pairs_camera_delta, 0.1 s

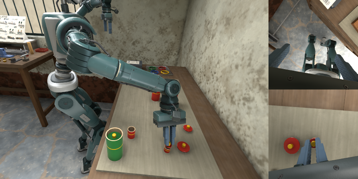R 134 198 529, 4 98 17, -97 8 -23, 12. L -205 -455 1073, -4 86 51, 44 47 -76, 110. Base. Camera 1321, 4 -86 -51

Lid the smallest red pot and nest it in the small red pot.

R: position x=+0 y=+5 z=+3 grip=-12 | L: position x=+0 y=+0 z=+0 | base forward=+0 left=+0 turn_left=+0.0
